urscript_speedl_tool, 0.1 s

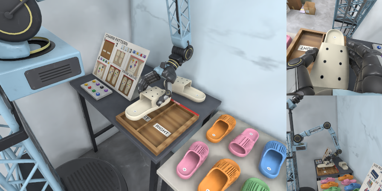R 39 505 663, -59 60 -55, -74 -11 67, 92, tips 0 -61 176, 30 44 178, 0 55 178, -30 54 178. Camera 1399, 1 61 80, 100 -1 0

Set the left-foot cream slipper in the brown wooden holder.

speedl(in_tool([-0.036, -0.003, 0.030, 0.00, 0.00, 0.00]), a=5)
rq_move(126)
set_thumb([0.000, 0.000, 0.000])
set_index([0.000, 0.000, 0.000])
set_middle([0.000, 0.000, 0.000])
set_ring([0.000, 0.000, 0.000])
